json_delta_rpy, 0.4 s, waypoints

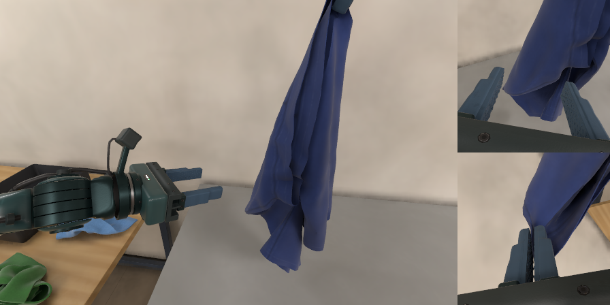R 524 -95 874, 64 12 -76, -71 47 -53, 4. L 441 108 587, 66 -71 -25, -73 -68 1, 64. Base. Head 9 29. Camera 119 14 832, 87 13 -48, 15 -99 0

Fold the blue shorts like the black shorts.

{"right": {"position": {"x": 1.9, "y": -10.9, "z": 0.4}, "rotation": {"roll": 2.7, "pitch": -0.7, "yaw": -12.3}, "grip": 0.06}, "left": {"position": {"x": -1.4, "y": -22.2, "z": -4.6}, "rotation": {"roll": -1.1, "pitch": -0.9, "yaw": -0.6}}, "base": {"forward": -0.1, "left": -0.1, "turn_left": 0.0}}
